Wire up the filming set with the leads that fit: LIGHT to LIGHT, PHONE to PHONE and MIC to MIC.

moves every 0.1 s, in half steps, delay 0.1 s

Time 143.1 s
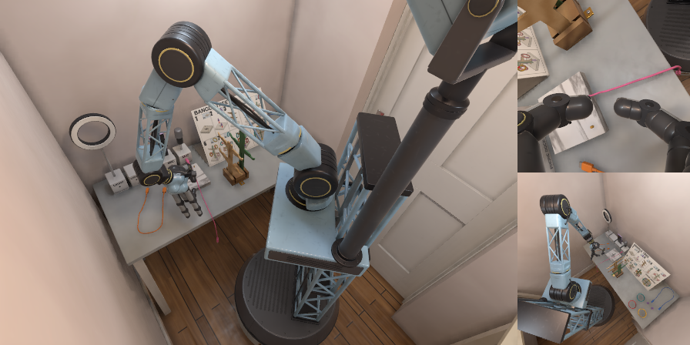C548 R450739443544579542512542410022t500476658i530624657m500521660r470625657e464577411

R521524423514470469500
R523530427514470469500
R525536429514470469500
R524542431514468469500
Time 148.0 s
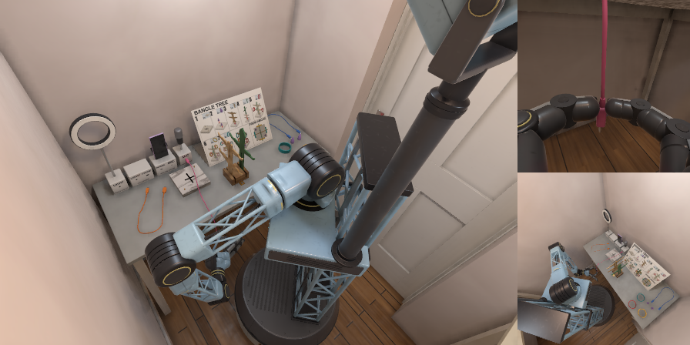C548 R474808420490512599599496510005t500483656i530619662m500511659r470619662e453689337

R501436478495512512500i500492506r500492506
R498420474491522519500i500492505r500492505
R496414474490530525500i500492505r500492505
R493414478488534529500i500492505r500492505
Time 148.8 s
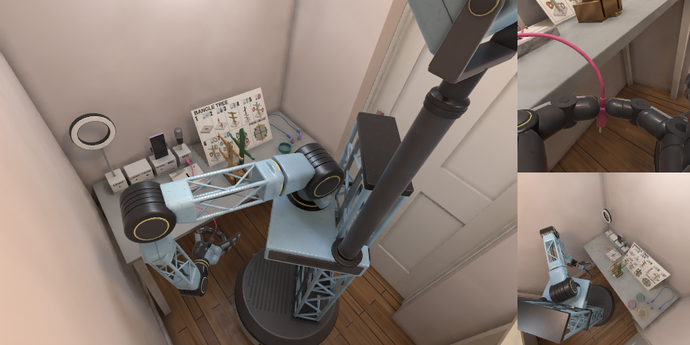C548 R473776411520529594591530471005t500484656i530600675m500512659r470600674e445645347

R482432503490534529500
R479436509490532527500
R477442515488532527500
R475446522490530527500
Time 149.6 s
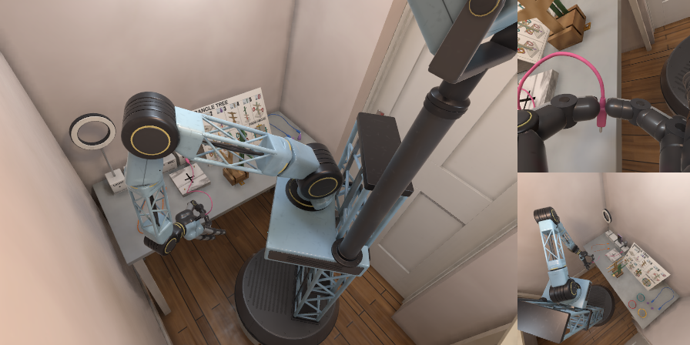C548 R463753418542556571549552430005t500484656i530599675m500512659r470599675e450601375

R465470544490528525500
R465476546490528525500
R463480548490528525500
R465484550488528525500
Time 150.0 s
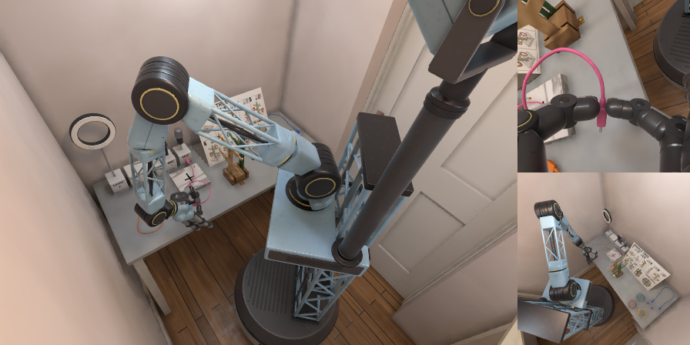C548 R455747427543570558523553418005t500484656i530599675m500512659r470599675e455588390

R465488552488526527500
R466494554490528527500
R466498554488528527500
R466502554488528527500
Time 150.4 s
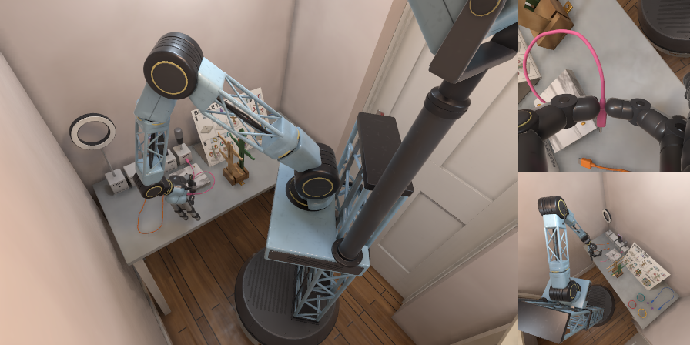C548 R448745438539582543495548413005t500484656i530599675m500512659r470599675e460580404

R468506556488530529500
R468512556488532529500
R468514558488530531500
R468518560488530531500
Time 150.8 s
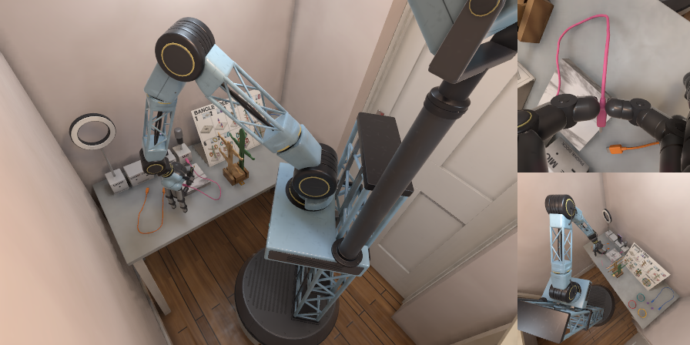C548 R440748449528592528465537414005t500484656i530599675m500512659r470599675e465577418

R470520560486532531500
R470524560486534533500
R468528562486534533500
R464528566488530531500
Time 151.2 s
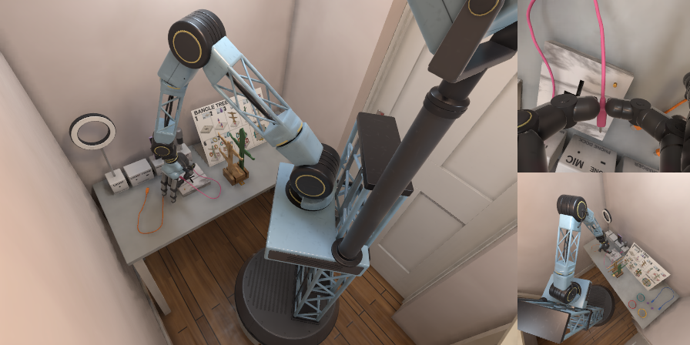C548 R433752462511598514438518424005t500484656i530599675m500512659r470599675e469578434

R459530570490526527500
R460532568493520522500
R460530562495512514500
R467528548497506508500
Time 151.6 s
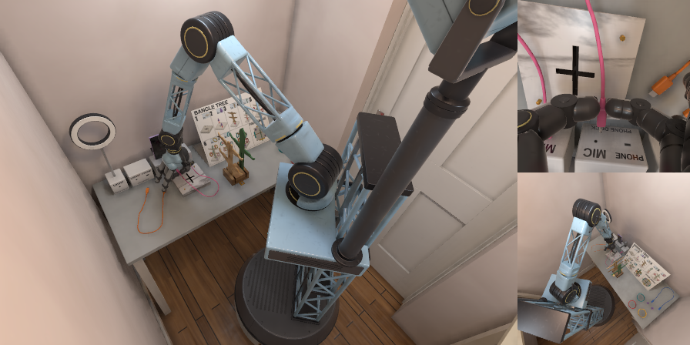C548 R424759477496600507424501436005t500484656i530599675m500512659r470599675e473584452

R474524532
R485518519
R493512510
R498504504
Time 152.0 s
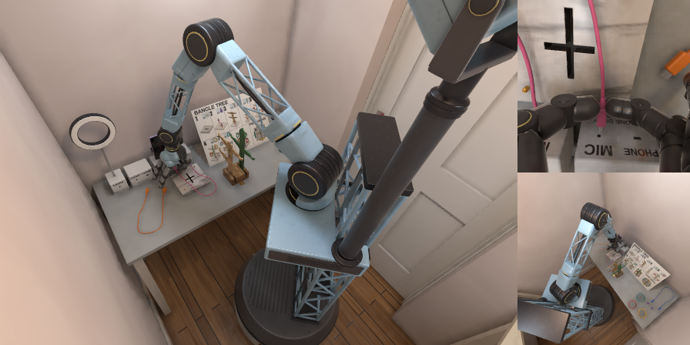C548 R419764483494600506422499437005t500484656i530599675m500512659r470599675e473590460

hold
hold
R500500500
hold
R498502502
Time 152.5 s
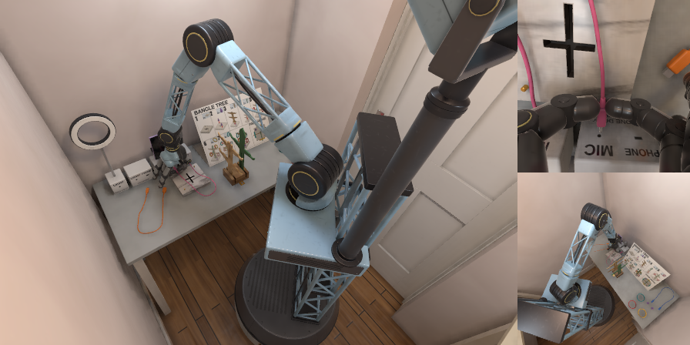C548 R419764484494600506423499437005t500484656i530599675m500512659r470599675e472591460

R496504506498502500500
R493504508496504498500
R495504508
R494502506
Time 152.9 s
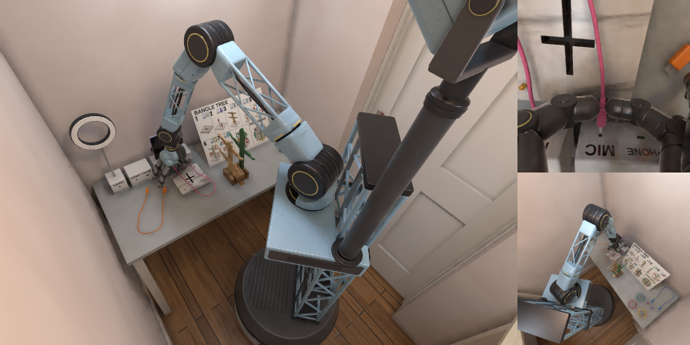C548 R418765485495600505421499438005t500484656i530599675m500512659r470599675e473592462

R496500506
R495498508
R495500508
R496500506
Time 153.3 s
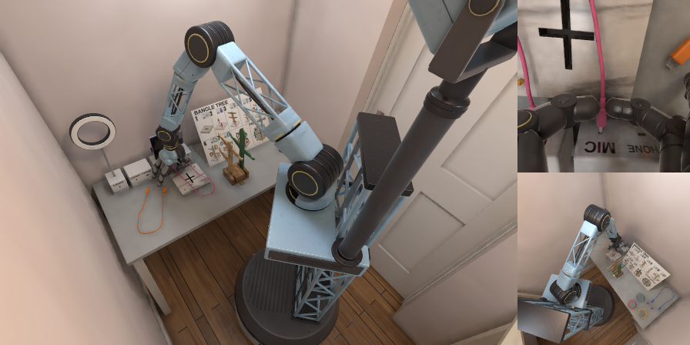C548 R417765486495600505421499438005t500484656i530599675m500512659r470599675e473593463

R496500504
R498498504
hold
hold
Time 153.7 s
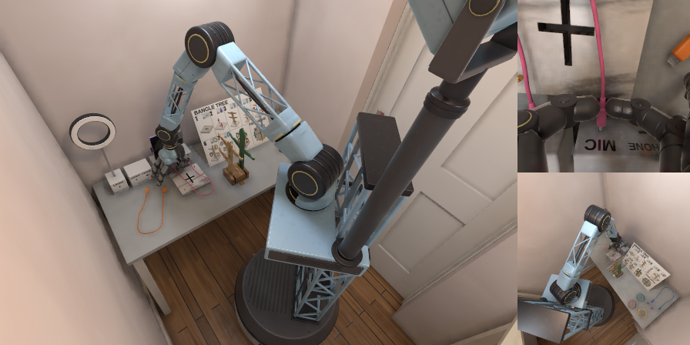C548 R417765487495600505421499438005t500484656i530599675m500512659r470599675e473594464

hold
R498500502
R496500504
R494500506500498500500
R493498508500494500500
R491498509500490500500
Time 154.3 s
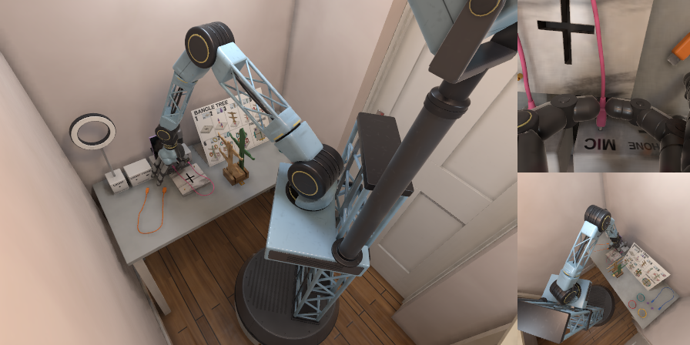C548 R416765487495600505422499438005t500484656i530599675m500512659r470599675e473594464

R490500507500488500500
R488498507500488500500
R487498509500490500500
R487500511500492500500
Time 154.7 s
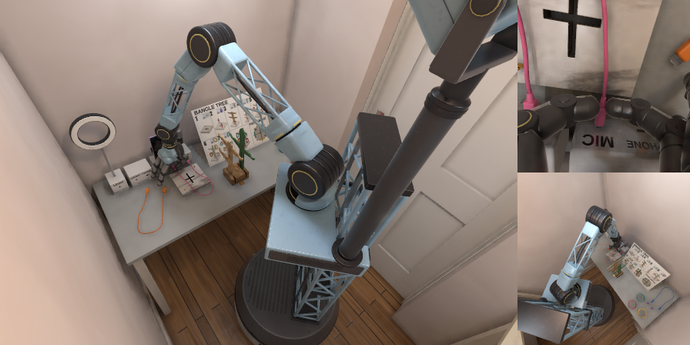C548 R416765488495600504426499432005t500483657i530599675m500512659r470599675e474595466

R487500511
R489500509
hold
hold
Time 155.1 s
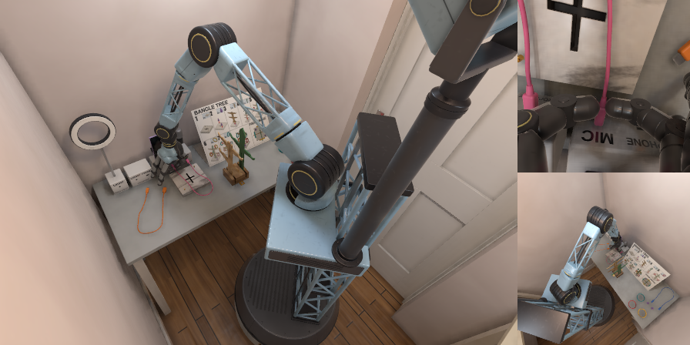C548 R415765489495600504429499429005t500483657i530599675m500512659r470599675e474596467

R492500503t500506497m500489495
R494500502t500500501m500499500
R496500500t500499500m500501500
R500500496
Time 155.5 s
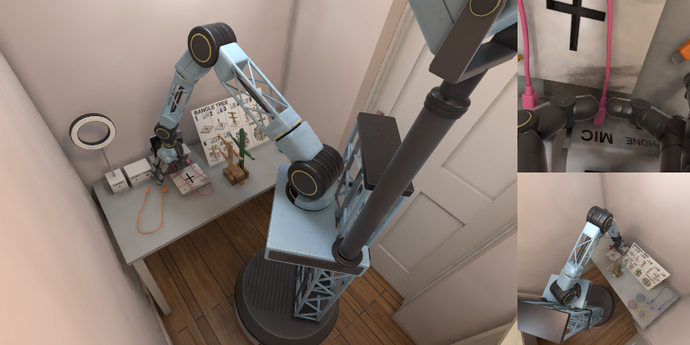C548 R415765489495600504429499429007t500482658i530599675m500512660r470599675e474595467

R509494485t500499499
R518484473t500499499m500501499
R526460472t500495500i500502499m500505500r500502499
R528444476t500492500i500513492m500510500r500513492
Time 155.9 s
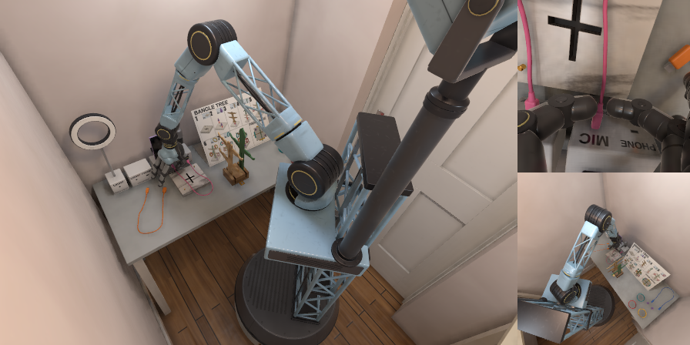C548 R417762485495600504430499429010t500481657i530599675m500513659r470599675e475593465

R518454477498506500500t500494501i500515491m500508501r500514491
R500478476498514500500t500497500i500514491r500514491
R482500465498526498500i500511492r500513490
R471508448498538498500m500501500r500511491
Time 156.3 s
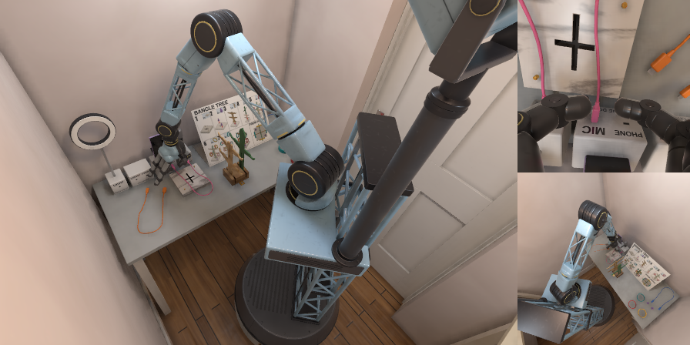C548 R419754480494600504424498435024t500475657i530615665m500522660r470615665e478584461

R464514434498548498500i500505495m500501500
R461516427496556498500i500505496r500504496
R462516431496552500500i500505496r500502498
R470512442498542500500
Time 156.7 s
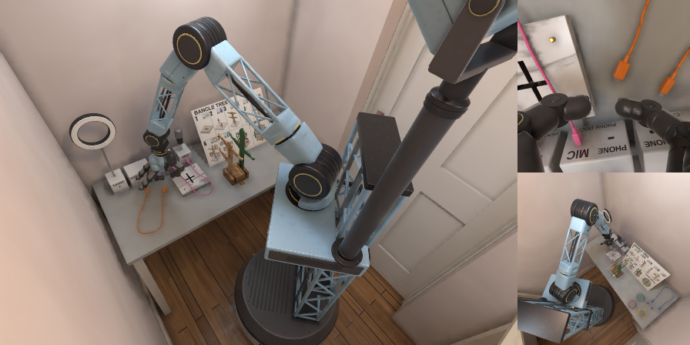C548 R411757466497600503406498467025t500474657i530619662m500523660r470623658e468586448

R479506459500530500500i500504496
R486504473500518500500
R493502490498508500500
R498500498
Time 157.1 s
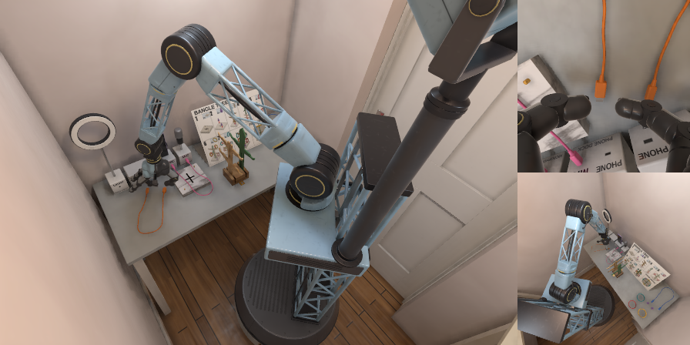C548 R407759458498600503401499487025t500474657i530624657m500523660r470624657e462588438

hold
hold
R502516498502502500500
R504534498
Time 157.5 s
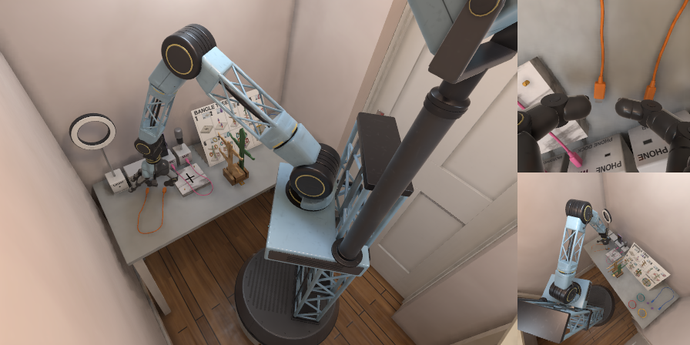C548 R407759458498600503401498487025t500474657i530624657m500523660r470624657e462588439

R502550496500504500500
R504554498500504500500
R504546498
R500530500
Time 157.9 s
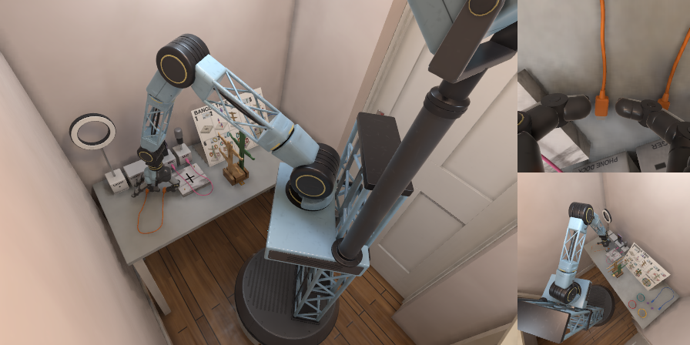C548 R408770457499600503401499490025t500474657i530624657m500523660r470624657e458595438

R500516500
R500508500
R500504500
Rt500501501
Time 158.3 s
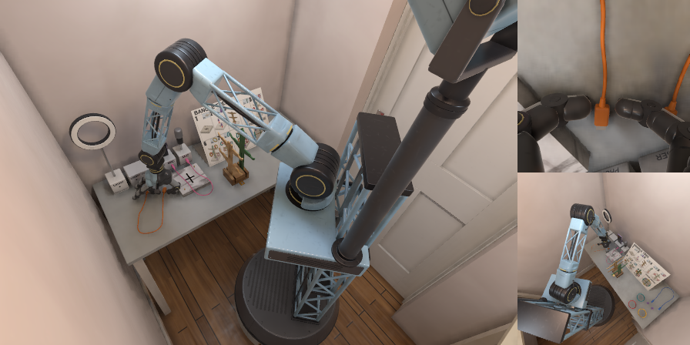C548 R408773457498600503401499490025t500474657i530624657m500523660r470624657e456598439

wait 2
R500502500t500503501m500497501
R500502502t500504500m500495500
Rt500504500
R500502500t500504500m500495500
Rm500495500
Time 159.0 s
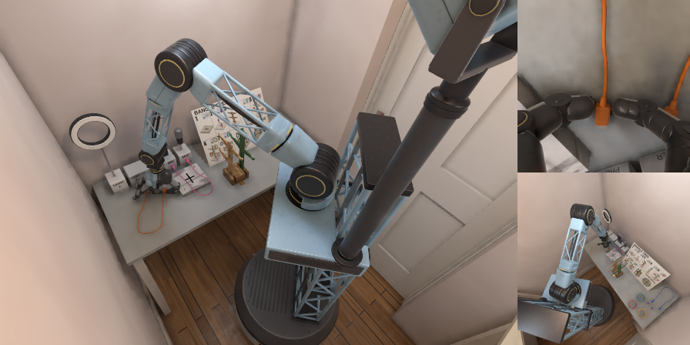C548 R408773458498600503401499490017t500478657i530624657m500518660r470624657e456598439

Rt500503500m500495500
Rt500501499i500499501m500496498r500499501
Rt500506496i500494505m500489493r500495505
R500500500t500510494i500493506m500482489r500493506
R502490498t500511494i500492506m500481489r500492506
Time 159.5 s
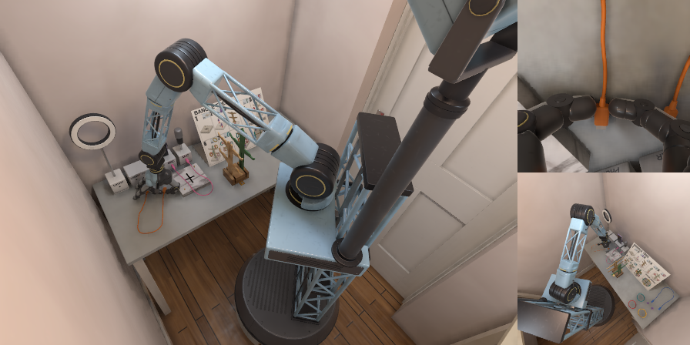C548 R408773458498600503401499490012t500480657i530621660m500515659r470622659e456598439

R504476496500502500500t500512494i500492506m500480489r500492506
R511456491i500492506r500492506
R521440481502502500500t500512494i500492505r500492505
R534426468502504500500i500492505r500492505
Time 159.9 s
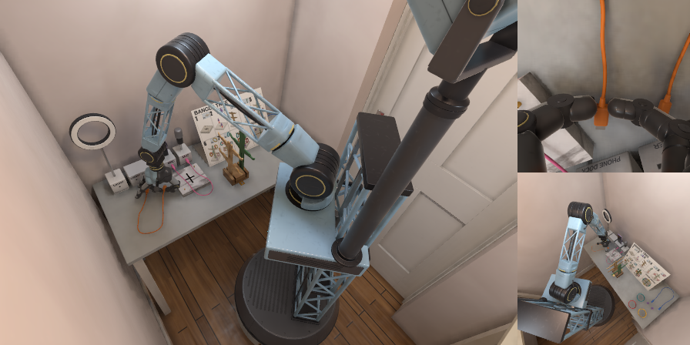C548 R410766456498600504400498491011t500480657i530612667m500514659r470612667e458594438

R543418457500506500500i500492505r500492505
R549416453500506500500i500492505r500492505
R553418451500506498500i500492504r500492504
R553418449500506498500i500493504r500495502
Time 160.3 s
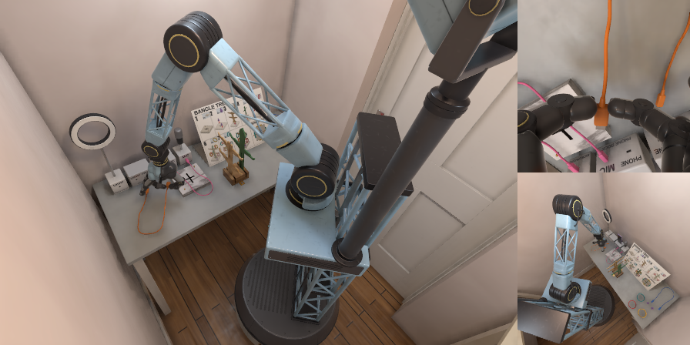C548 R419749447497600505400497495011t500481657i530602673m500514659r470602673e468577429

R553418449500506498500i500494503r500497501
R555418449500506498500r500496501
R555418447500506498500
R555418449500506498500
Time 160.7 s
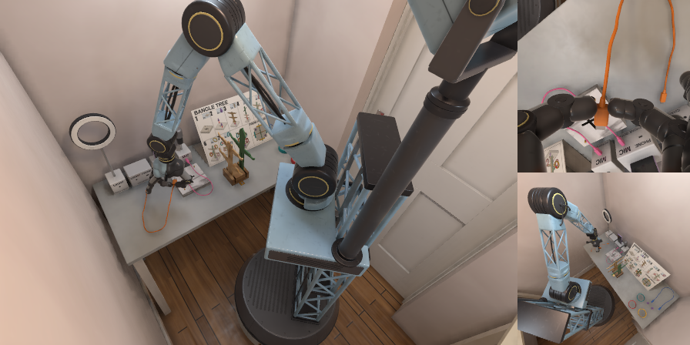C548 R431731436497600505400497500011t500481657i530595676m500514659r470595676e482561418

R553418449500506498500
R553416449500506496500
R553416449500506496500
R553418449500506498500
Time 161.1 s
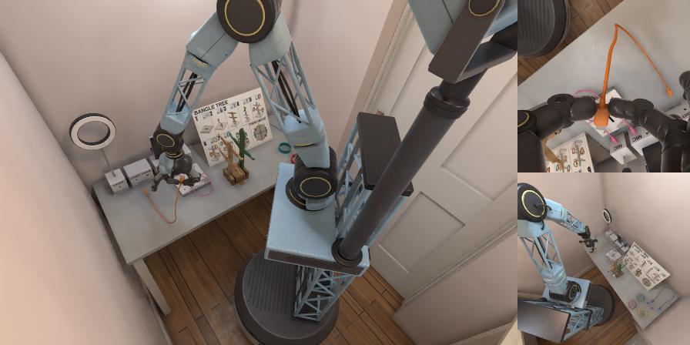C548 R442713425498600506400497504011t500481657i530595676m500514659r470594676e502547408

R553420451500506498500
R543432459
R528452472
R502484494498494498500
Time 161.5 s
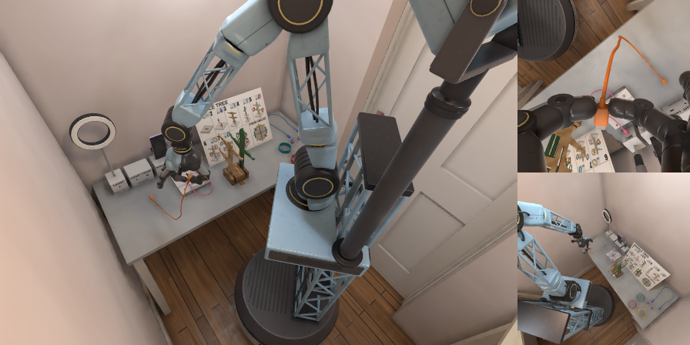C548 R452698416498600507400497507011t500481657i530595676m500514659r470594676e525538401

R481514515500488498500
R456544533500482498500
R441562546500478498500
R436572554500476500500
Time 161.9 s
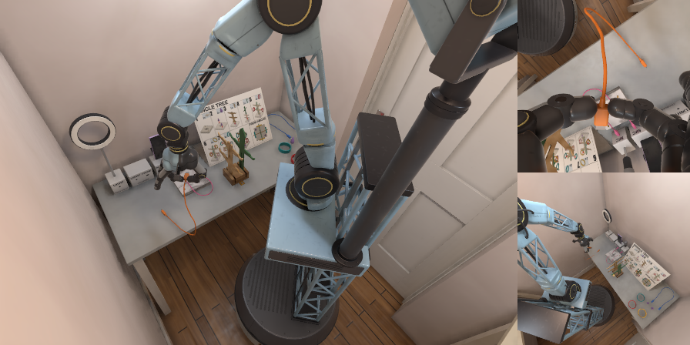C548 R447702419498600506400498497011t500481657i530595676m500514659r470594676e520539402

R436574556500476500500
R436572554500476502500
R434572556500476502500
R434572554500476502500
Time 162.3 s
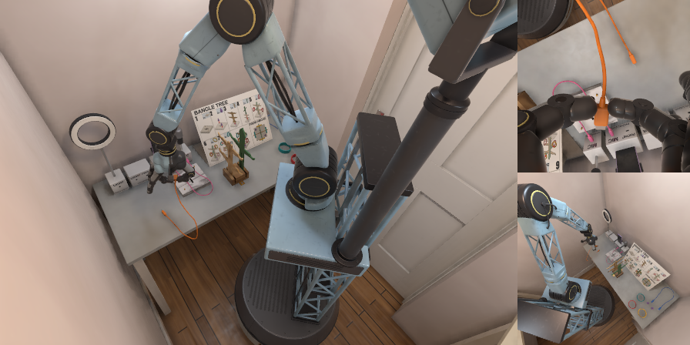C548 R433718431498600505402499479011t500481657i530595676m500514659r470594676e498549411

R434574554502476502500
R436574554502476502500
R434572554500476502500
R434572556500476504500
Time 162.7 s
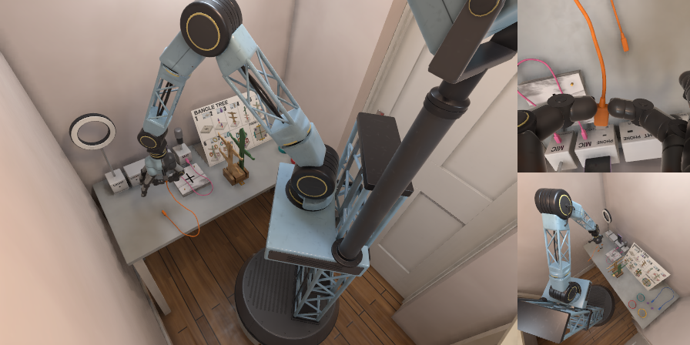C548 R419734443498600505408500462011t500481657i530595676m500514659r470594676e481563423

R434572554500476504500
R436572554502476502500
R437570552502478502500
R441566550500480502500
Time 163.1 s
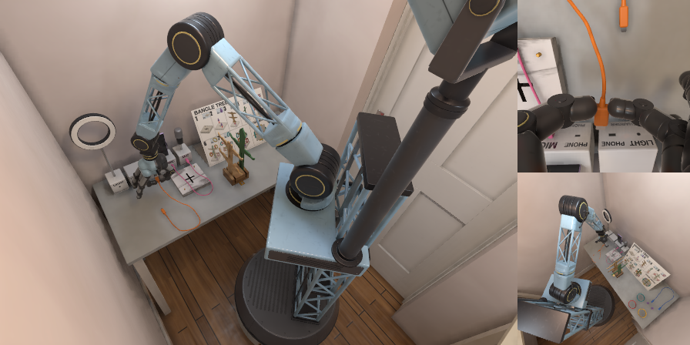C548 R405750455497600504416500446011t500481657i530595676m500514659r470594676e468579436

R451558547500482502500
R464546536502488504500
R472534526502494504500
R483520517
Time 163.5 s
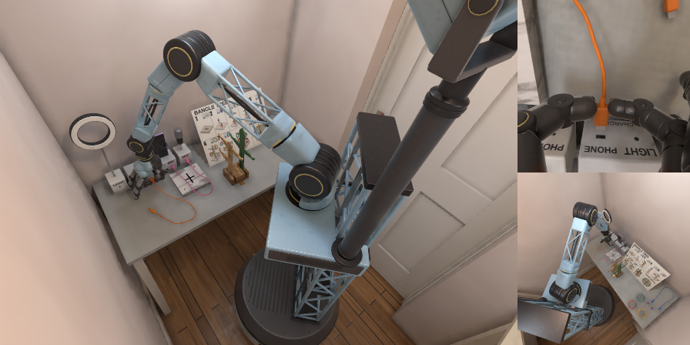C548 R396762464496600504423499437011t500481657i530595676m500514659r470594676e461594445

R493510510
R496502504
hold
R500500500
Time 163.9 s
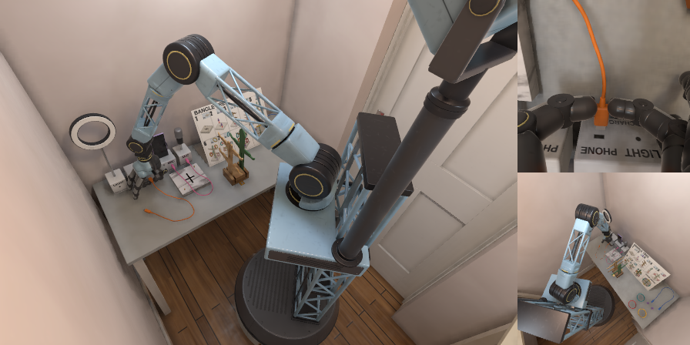C548 R394764465495600504423499436011t500481657i530595676m500514659r470594676e460598447

hold
hold
R498500504
R496502506502498500500
R495502508
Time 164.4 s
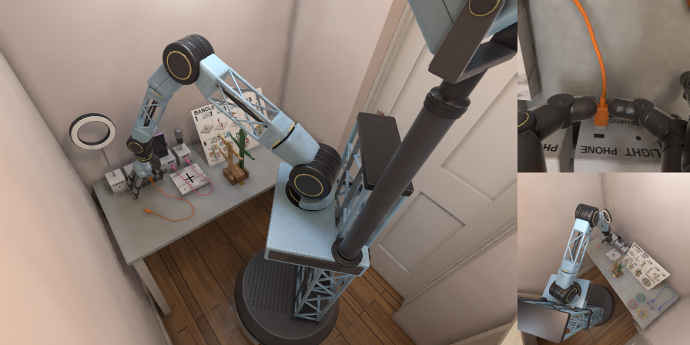C548 R394764466495600504423499436011t500481657i530595676m500514659r470594676e460598447

R495502508502500500500
R495502508504500500500
R495502508
R494500506
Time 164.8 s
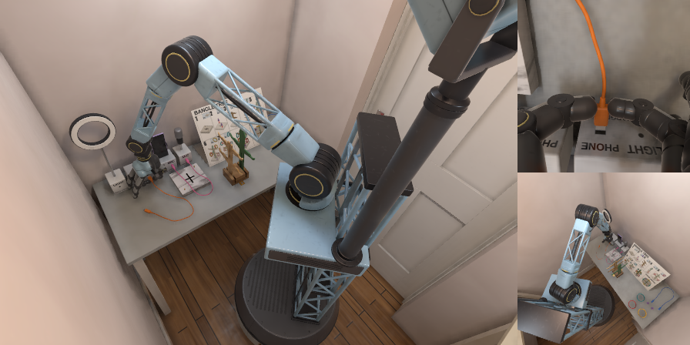C548 R393765468495600506423500436011t500481657i530595676m500514659r470594676e459599446

R496500506
R496500506
R496500506
R496500506
